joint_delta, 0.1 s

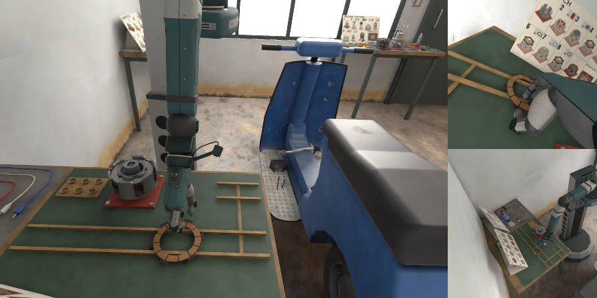R joints 83 82 81 -21 18, 157 -598 14, 19 -2 -98, -13 -99 0, 17, tips 17 25 107, 17 69 108, 6 44 74. Torso joints 830. Base. Camera 310 -981 499, -14 82 -55, 98 19 3

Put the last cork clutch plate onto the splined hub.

R500513492493496501t500500500i500500500m500500500 B500500500
